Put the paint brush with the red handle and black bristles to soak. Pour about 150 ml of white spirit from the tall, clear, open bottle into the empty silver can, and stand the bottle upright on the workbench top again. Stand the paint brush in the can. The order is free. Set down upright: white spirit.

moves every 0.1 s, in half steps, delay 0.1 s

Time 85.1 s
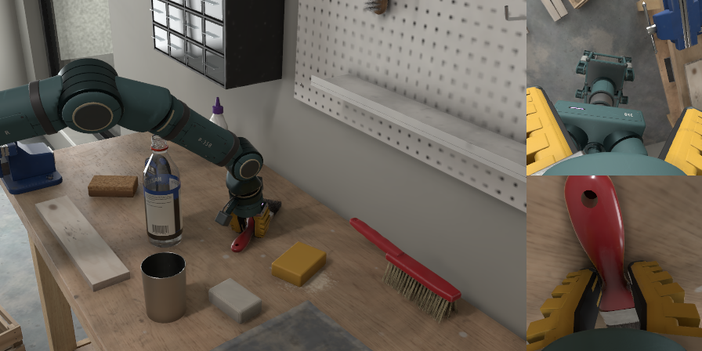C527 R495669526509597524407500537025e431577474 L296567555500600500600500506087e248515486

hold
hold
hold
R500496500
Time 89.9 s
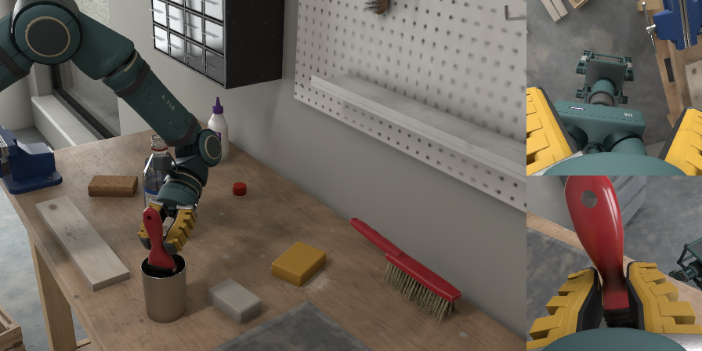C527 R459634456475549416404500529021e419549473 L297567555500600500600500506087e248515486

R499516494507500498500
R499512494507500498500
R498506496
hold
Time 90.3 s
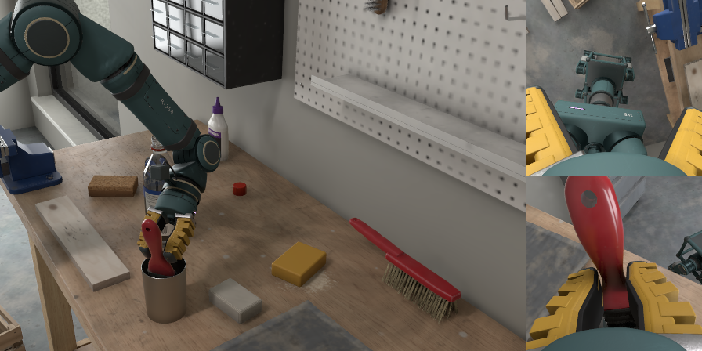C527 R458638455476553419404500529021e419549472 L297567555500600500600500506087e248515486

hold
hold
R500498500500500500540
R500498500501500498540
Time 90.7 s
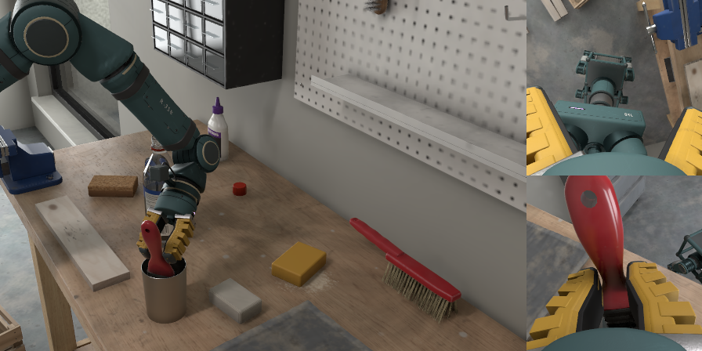C527 R458638455476553419404500529021e419548471 L297567555500600500600500506087e248515486

R500500500500500500540
R500500500500500500540
R500500500500500500540
R500500500500500500534
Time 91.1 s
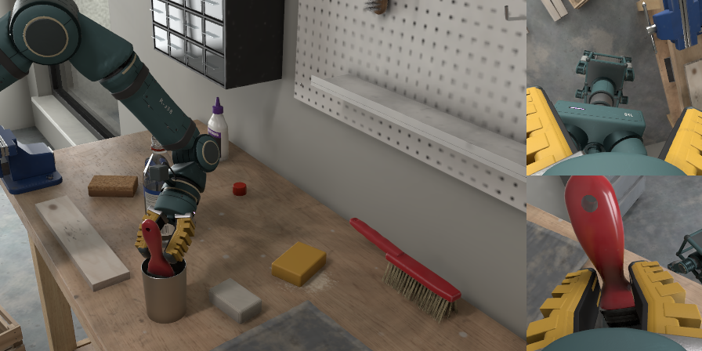C527 R458638455476554419404500529035e419548471 L297567555500600500600500506087e248515486

hold
hold
hold
hold
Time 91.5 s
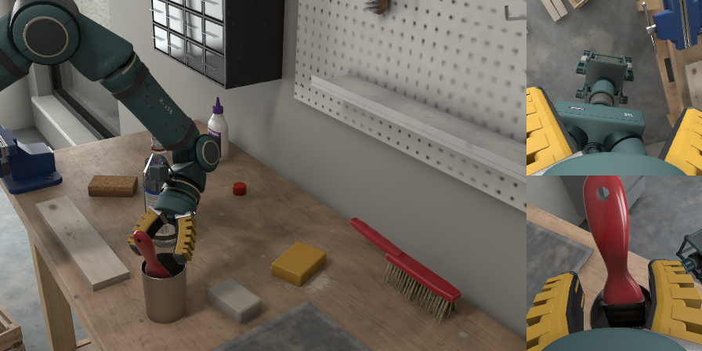C527 R458638455476554419404500529057e419548471 L297567555500600500600500506087e248515486

R501496506
R505488517
R511478534
R516466551
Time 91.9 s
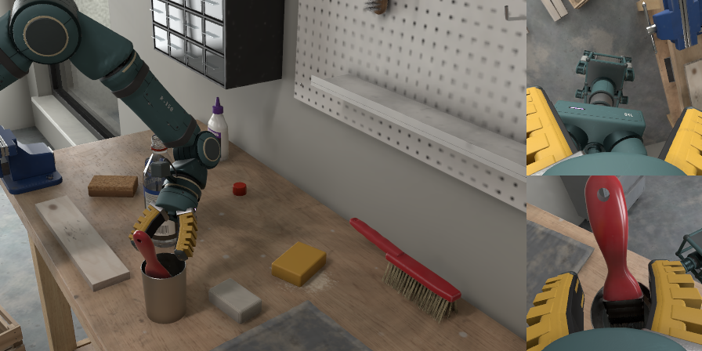C527 R459636457476554419404500529057e419548472 L297567555500600500600500506087e248515486

R517454559500500500530
R517442562
R517436559
R516436551
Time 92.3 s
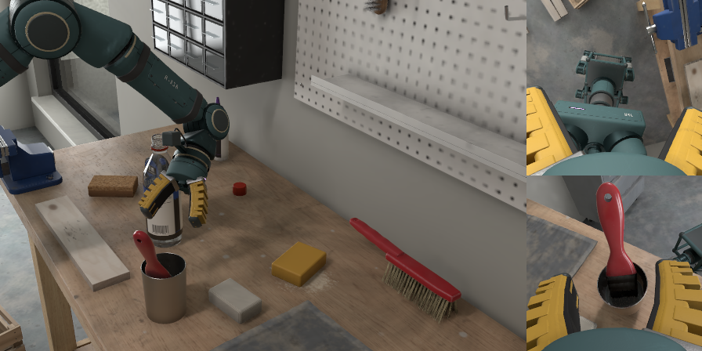C527 R462628468476554419404500529065e417547475 L297567555500600500600500506087e248515486

R513446538
R509462527
R505478517
hold
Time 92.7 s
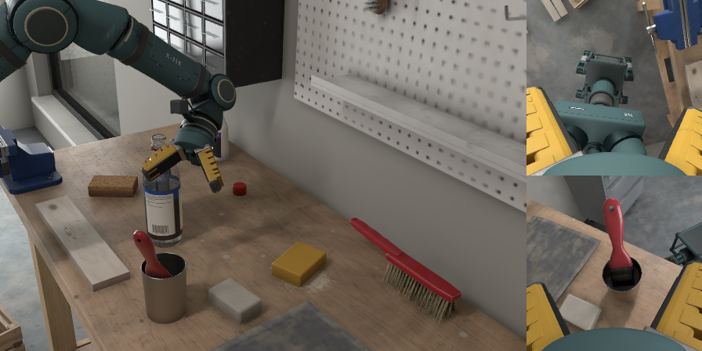C527 R465616477476554419404500529087e415546478 L296567555500600500600500506087e248515486

hold
hold
R500500500
hold
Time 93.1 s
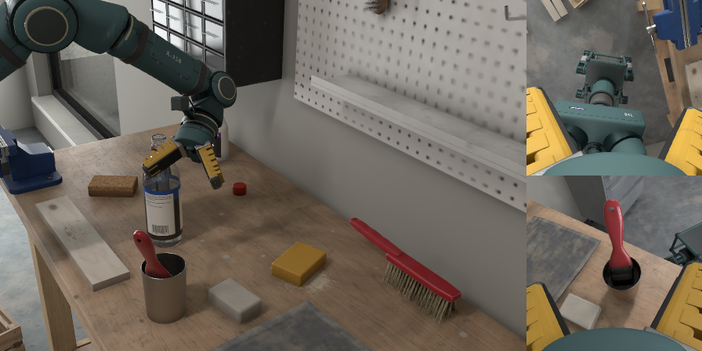C527 R465615477476554419404500529087e415546478 L296567555500600500600500506087e248515486

hold
hold
hold
hold
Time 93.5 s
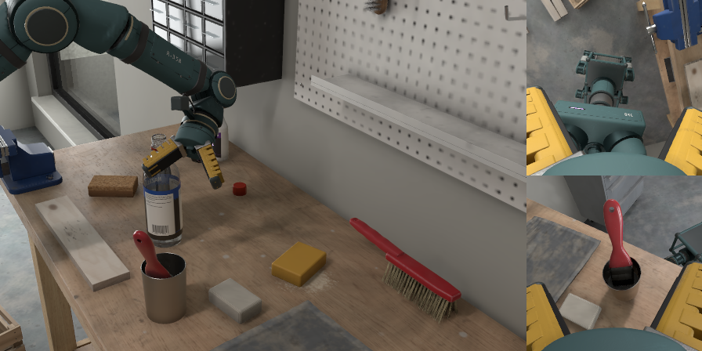C527 R465615478476554419404500529087e415546478 L297567555500600500600500506087e248515486

hold
hold
hold
hold
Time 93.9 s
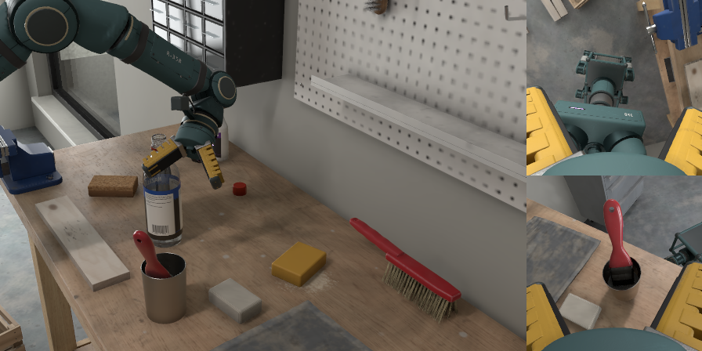C527 R465615478476554419404500529087e415546478 L297567555500600500600500506087e248515486

hold
hold
hold
hold
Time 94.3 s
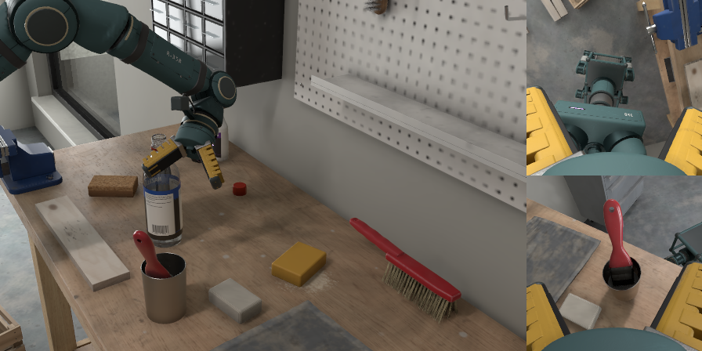C527 R465615478476554419404500529087e415546478 L297567555500600500600500506087e248515486

done
